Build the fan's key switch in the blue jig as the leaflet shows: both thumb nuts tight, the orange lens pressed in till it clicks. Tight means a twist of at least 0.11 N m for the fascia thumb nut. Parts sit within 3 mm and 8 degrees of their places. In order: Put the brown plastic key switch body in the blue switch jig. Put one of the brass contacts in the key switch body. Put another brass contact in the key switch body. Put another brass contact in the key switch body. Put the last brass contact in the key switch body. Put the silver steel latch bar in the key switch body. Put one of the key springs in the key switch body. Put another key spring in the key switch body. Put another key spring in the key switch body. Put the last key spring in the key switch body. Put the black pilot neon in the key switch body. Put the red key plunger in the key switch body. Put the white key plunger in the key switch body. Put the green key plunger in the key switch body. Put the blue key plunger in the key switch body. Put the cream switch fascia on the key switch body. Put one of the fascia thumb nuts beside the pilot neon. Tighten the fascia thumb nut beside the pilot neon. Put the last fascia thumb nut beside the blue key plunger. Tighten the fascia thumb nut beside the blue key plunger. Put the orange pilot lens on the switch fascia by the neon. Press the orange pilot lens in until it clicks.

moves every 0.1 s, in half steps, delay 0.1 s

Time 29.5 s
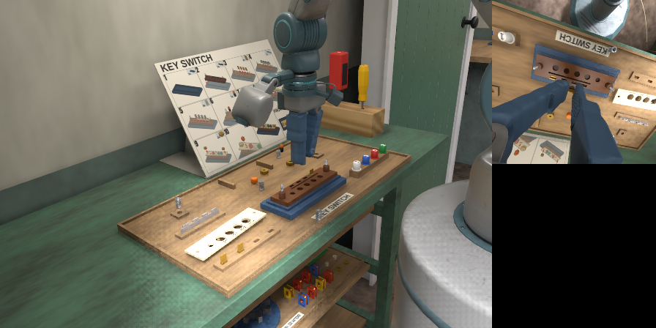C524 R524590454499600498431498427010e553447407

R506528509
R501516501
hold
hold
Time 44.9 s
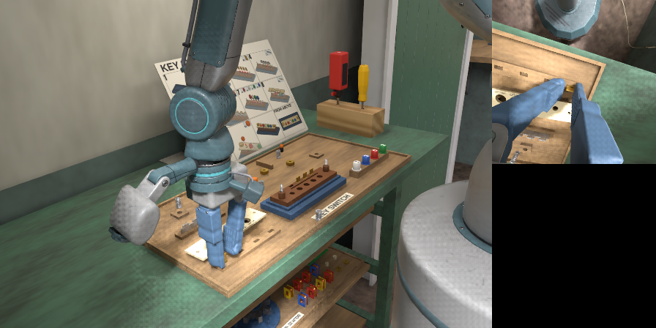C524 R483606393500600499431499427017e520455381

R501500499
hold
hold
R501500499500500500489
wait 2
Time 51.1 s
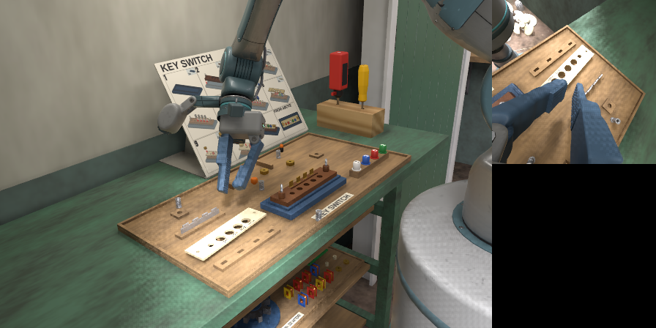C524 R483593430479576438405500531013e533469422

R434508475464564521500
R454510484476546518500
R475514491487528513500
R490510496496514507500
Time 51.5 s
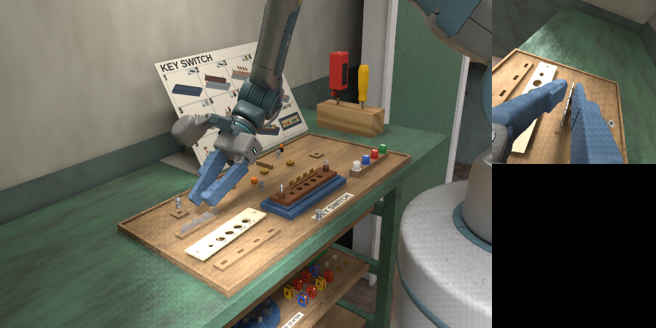C524 R470595425446557438425501566013e533475428

hold
hold
hold
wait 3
R503506500499498501500
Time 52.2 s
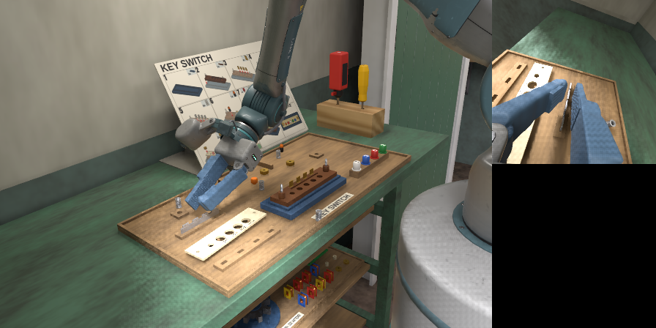C524 R469596425442555439427500569013e533476429

R504514499497498503500
R504520499
R503520497
R503516497
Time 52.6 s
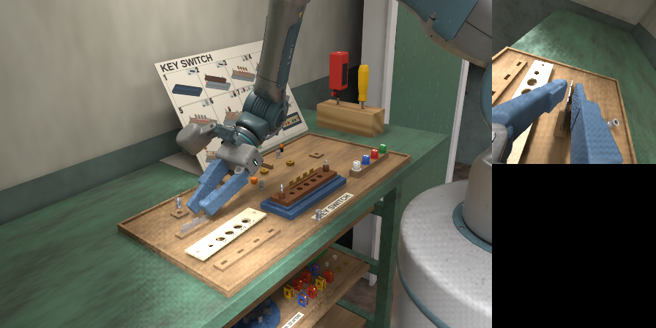C524 R469599425442553438427500568013e532480430

R504510496
R504506496
R503504497
hold
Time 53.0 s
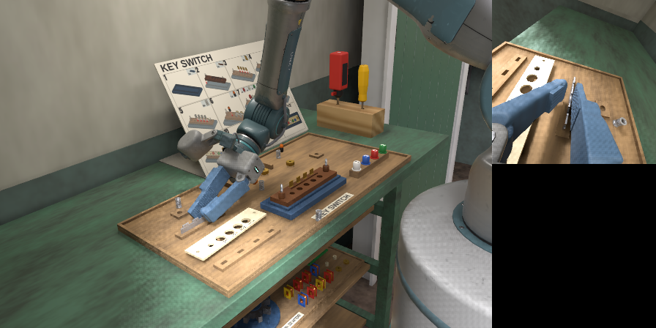C524 R470602425442553438427500568013e531482431

hold
hold
R501498499500500500486
hold
hold
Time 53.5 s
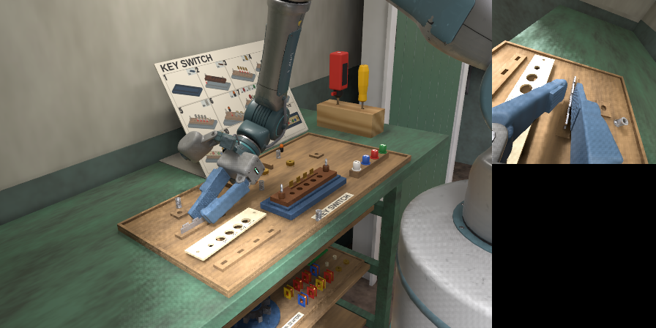C524 R470603424442553438427500568013e531482432

hold
hold
hold
R501490499
R503478500
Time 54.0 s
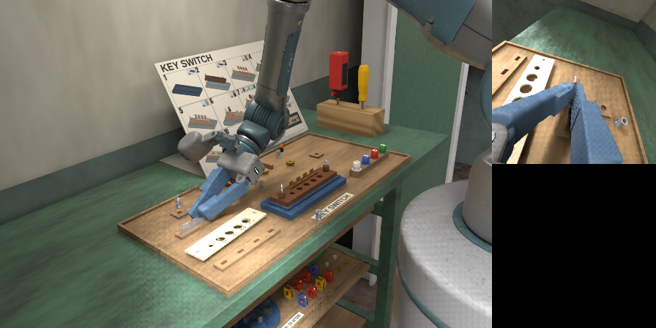C524 R470603424442553438427500568001e531482432

R513466504
R528458512503500500500
R555458525
R584466541506500500500
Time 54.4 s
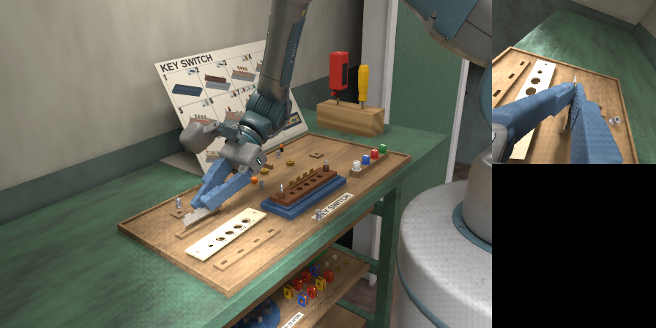C524 R472597426442554439427499568001e534477430

R604474553506500500500
R614476557507500499500
R616478557507500499500
R614478557507500499500
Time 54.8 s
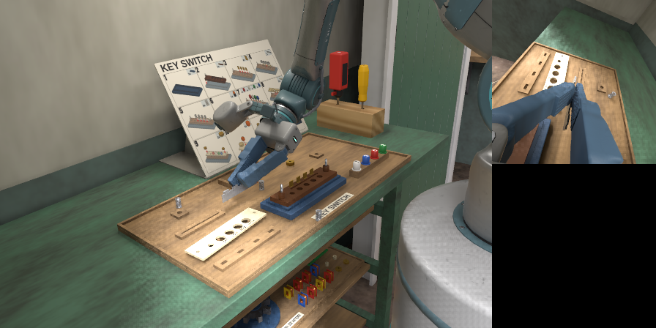C524 R492591436442557442428496569001e549470434

R604484553506498497500
R590492544506498497500
R573500535
R558510528504500499500
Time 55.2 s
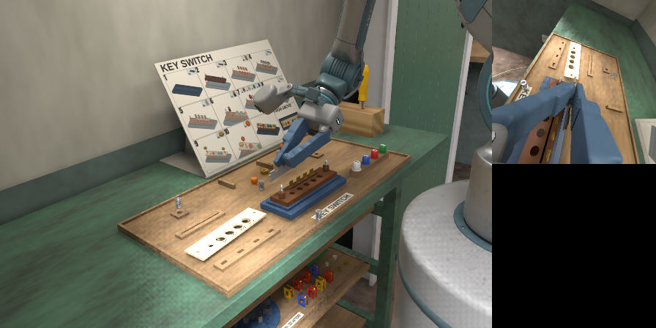C524 R514588448442560445428494569001e564468437

R536518518
R518520507
R506514500
hold
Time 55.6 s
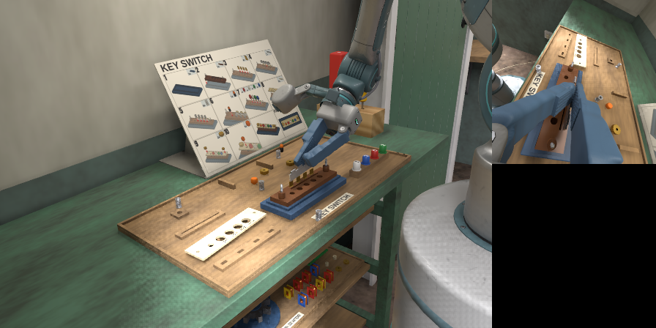C524 R523591452442561446428493569001e569470440

hold
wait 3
R499498499
R497498497
hold
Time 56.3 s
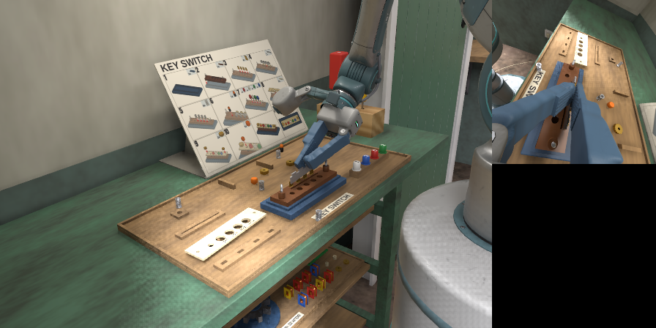C524 R523592452442561446428493569001e569471440

hold
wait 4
R503502497503498500500
R507504496
R506506494501500499500
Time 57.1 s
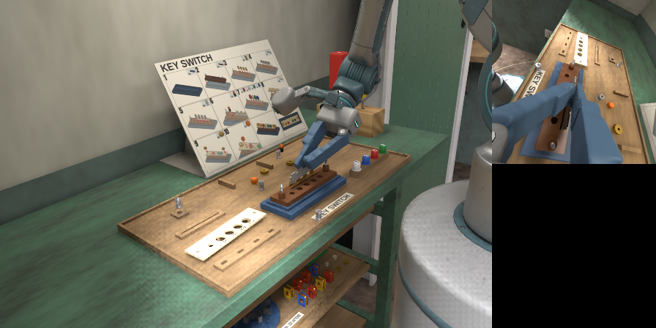C524 R523593452442561446427492568001e569471440

R503506497
R500506497
R499504499
R499502499
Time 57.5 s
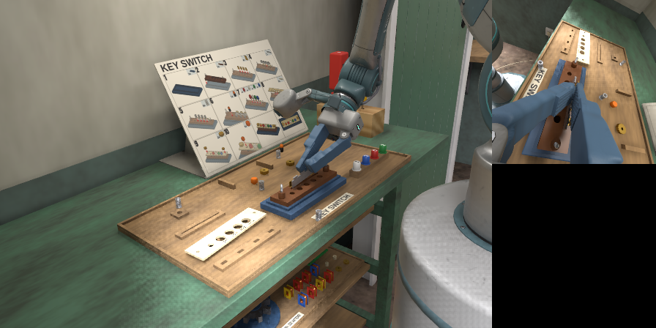C524 R524594452443562446427492568001e569471441

R497500500
R497500500
R497500500
R497502500
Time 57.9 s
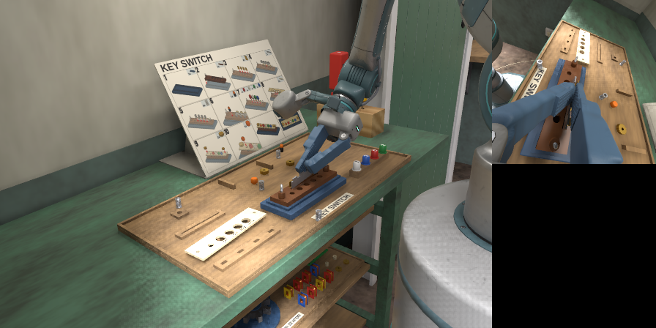C524 R524595452443561446427492568001e569472441

R497500500
R499498499
R500500497
R500500494
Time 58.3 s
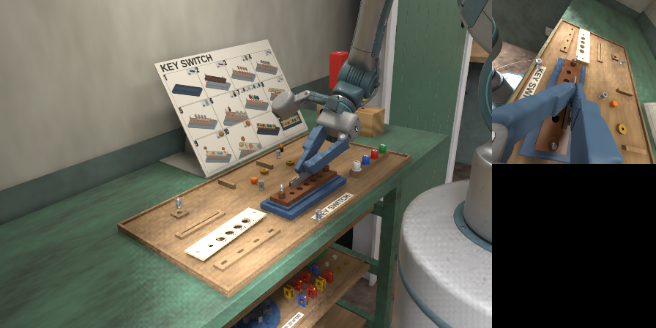C524 R523595452443562446427493568001e569472441

hold
R499498496
hold
hold
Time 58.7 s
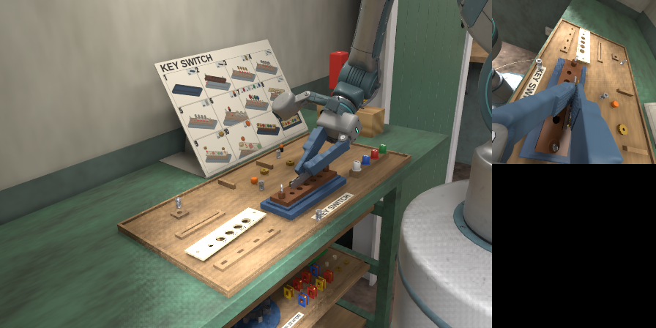C524 R523596452443562446427492568001e569472441

R499498499500500500513
hold
hold
R500498497
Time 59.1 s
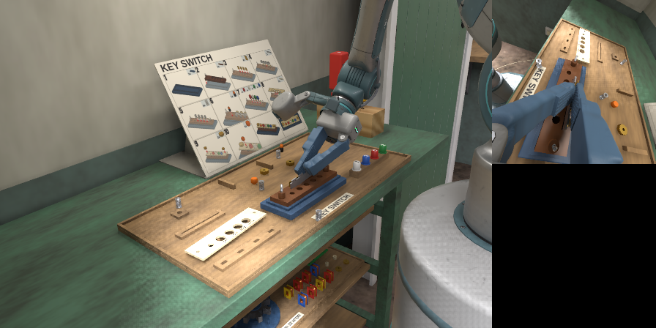C524 R523596452443562446427492568001e569472441

hold
hold
R500496497
R499486499
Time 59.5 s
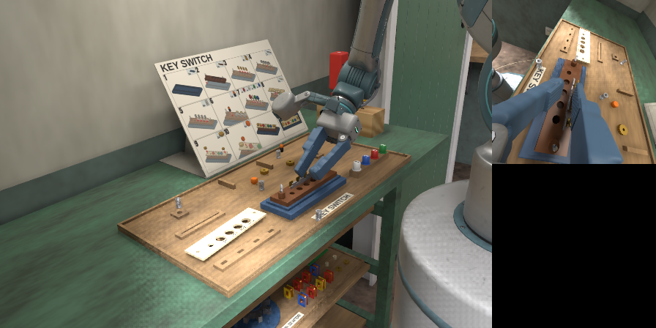C524 R523596452443562446427492568019e569472441

R497476500501496499500
R492474500510480493500
R483478500519462485500
R473492501529444481500
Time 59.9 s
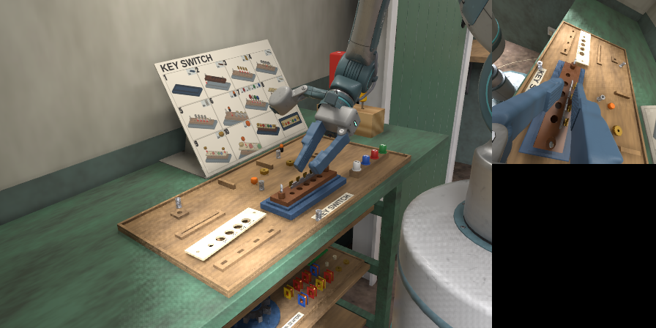C524 R523592452447564445423492564019e567469439

R470506504536434479500
R469514508541430482500
R469514511544430488500
R469514511545430495500
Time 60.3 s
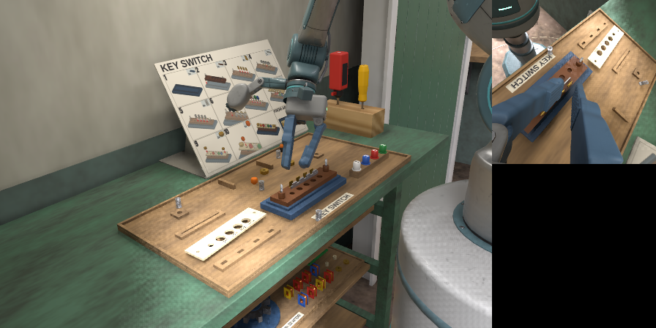C524 R517593453483583447402494521019e552466431

R467514512547430499500
R464514512545430506500
R464514512542432509500
R467512512535442513500
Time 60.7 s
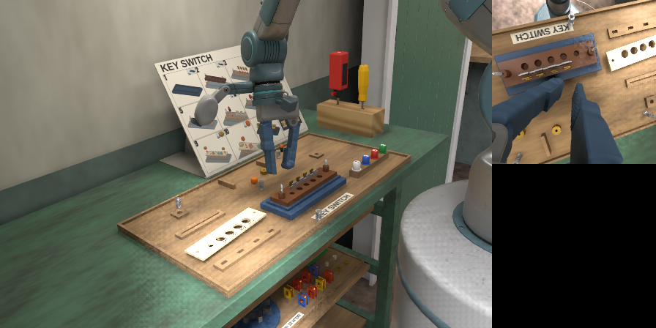C524 R509597456505597475405497468019e541462421

R473512509528454515500
R483510505520468512500
R490508501511482506500
R497504500506492503500
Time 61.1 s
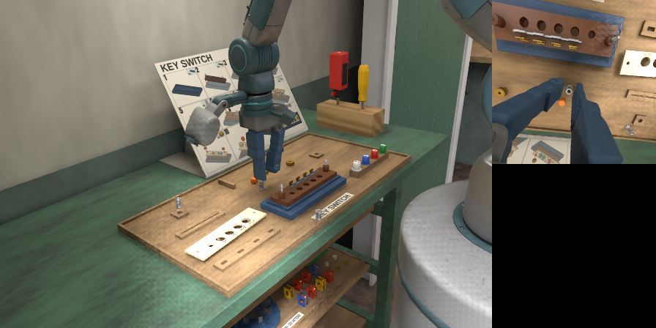C524 R503600458501600498423499436019e538459415

hold
hold
hold
hold
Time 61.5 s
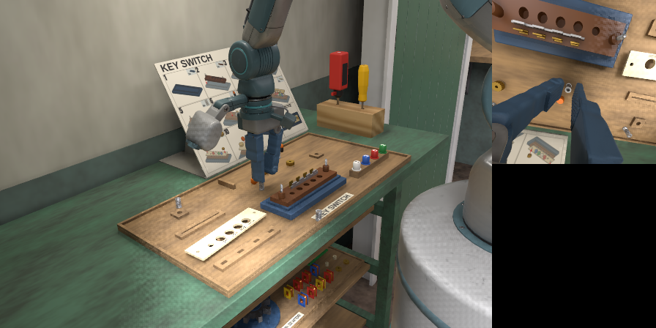C524 R502600458500600500426500433019e538459415

R504498499
R506498500
hold
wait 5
R501506499499500501500
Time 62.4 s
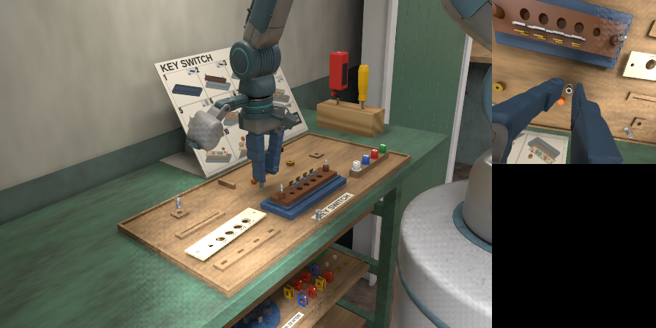C524 R503601458500600500426500433019e538459415

R500514497497500500500
R500520497
R500520500
R503516500
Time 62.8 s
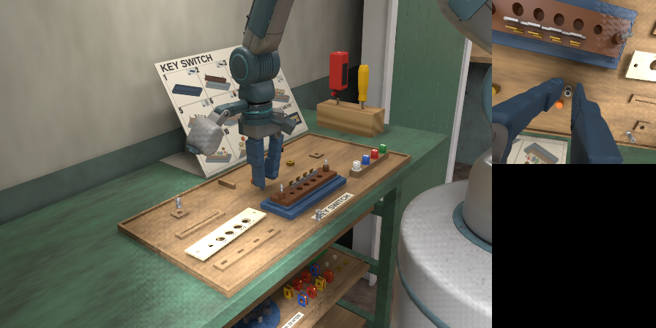C524 R502604458500600499426499433019e537461416

R504510501
R504504501
R503502500
hold
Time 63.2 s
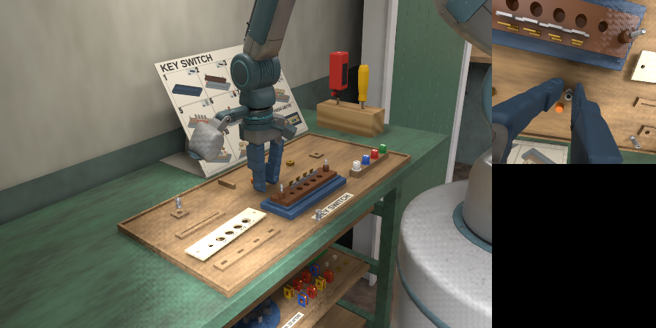C524 R503607459500600499426499433019e536463418

hold
hold
R501498499500502500489
hold
hold
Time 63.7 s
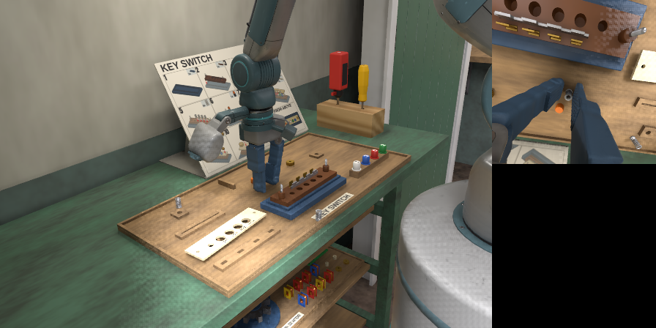C524 R503607459500600499425499434016e536463418

hold
hold
R501498499500500500497
R501490499500500500497
R503478500501498501497
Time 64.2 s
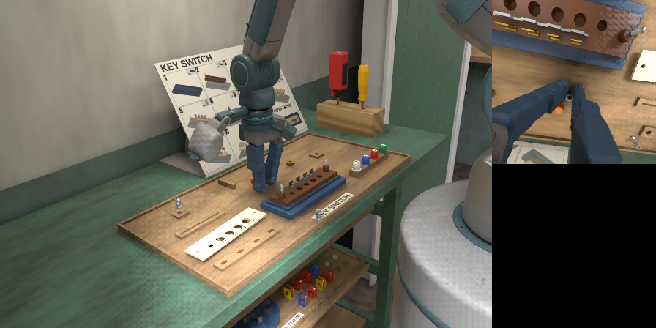C524 R503607459500600499425499434010e536463418

R517466497501498501497
R543458495500498500497
R571454493500496500500
R592452492500492500500
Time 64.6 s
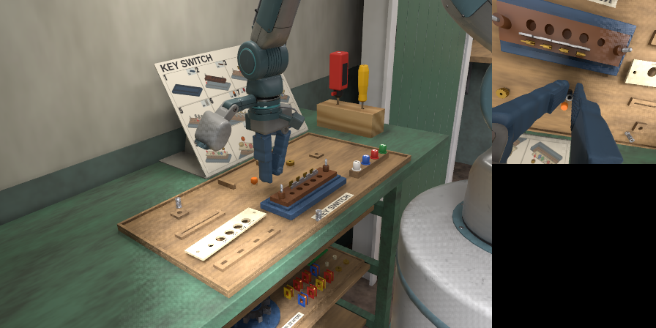C524 R508600458500600499426499432010e540458415

R599456490499492499500
R595464489499494499500
R579482490499494499500
R560506493500496497497
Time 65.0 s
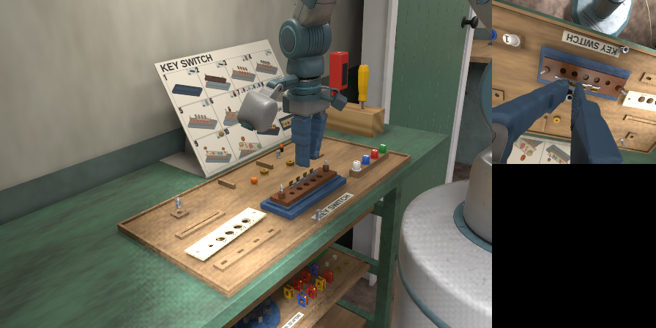C524 R528592456499600499430499428010e554449411

R537520495500498497497
R517522497499498499497
R504514499500500500497
hold
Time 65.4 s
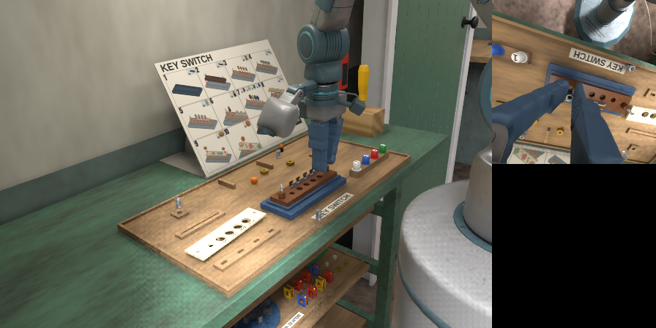C524 R535596456500600498432498427010e557449413

R500498497501500499497
hold
hold
hold
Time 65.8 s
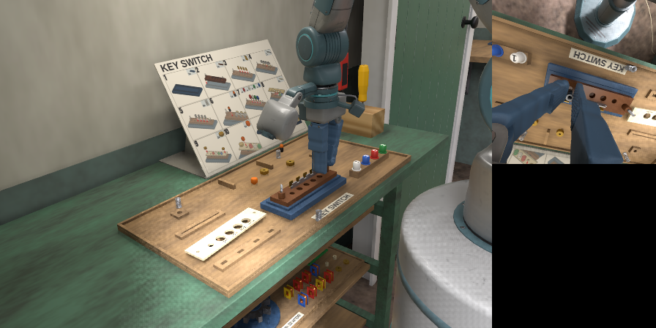C524 R535596456500600499431499427010e556449413

hold
hold
hold
hold
R499498499
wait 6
R504504499504500496500
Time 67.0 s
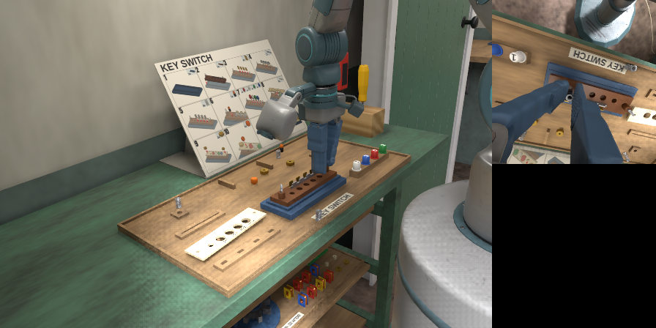C524 R534596456500600499431499427010e556449413

R506508500509500494500
R503512500509500494500
R501510499506500497497
R500508497
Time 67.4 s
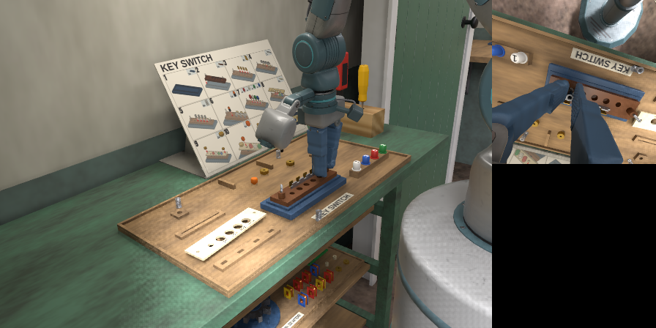C524 R535598456504600504431505427010e554450413

R500504497
R500502497499500501500
R500500497497500503500
R501500499494500506500
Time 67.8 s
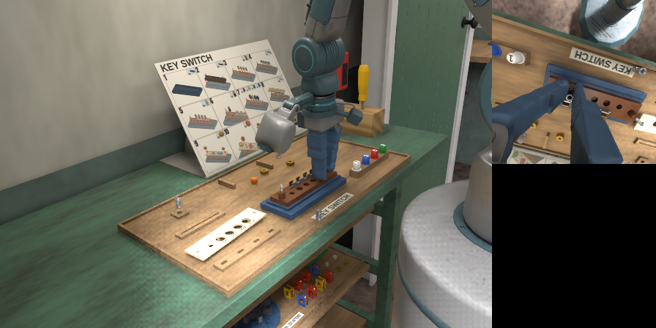C524 R535600456503600504431505427010e554451414

R501500499493500507500
R501500499494500506500
R501498499
hold
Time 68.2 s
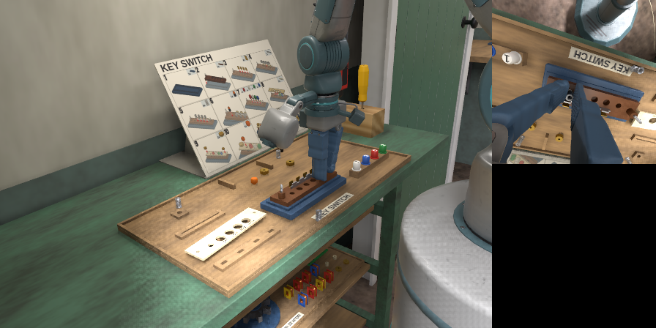C524 R535600456499600499431499427010e555451416

hold
R501498499500500500510
R501498499500500500504
hold
hold
